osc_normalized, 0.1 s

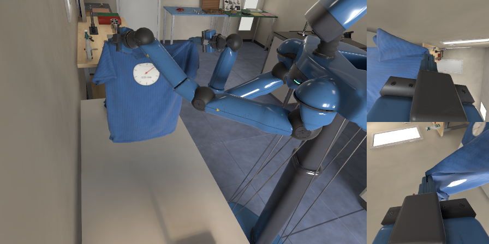R 549 -220 700, 87 -45 -22, -21 8 -97, 2. L 876 -29 697, 81 -48 -34, 8 -49 87, 3. Base. Camera 409 926 1061, 9 -80 -60, -98 -19 10

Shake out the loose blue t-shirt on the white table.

[0.012, -0.018, -0.068, 0.000, 0.000, 0.000, 0.98, 0.011, -0.018, -0.065, 0.000, 0.000, 0.000, 1.00, 0.000, 0.000, 0.000]
